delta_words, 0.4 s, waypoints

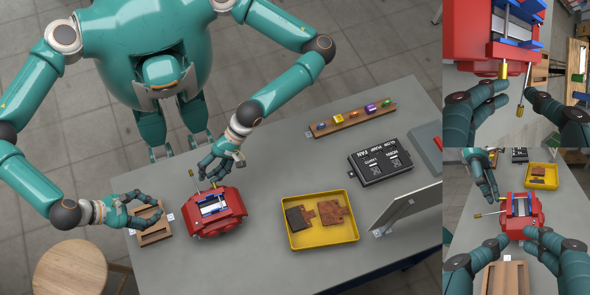R -230 1088 386, 74 62 27, 35 -1 -94, 17, tips 0 -18 146, 12 17 146, -12 16 146. L -95 1167 509, -52 72 -45, -70 -67 -26, 18, tips 0 18 145, 12 -17 146, -12 -17 147. Base. Camera 2128, -4 89 46, 100 5 0

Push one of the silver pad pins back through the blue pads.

R near 1t500500500i500499500m500499500 L right 7 up 1 near 14 tipaway 0 open 1t500500501i500498501m500500500 B500500500
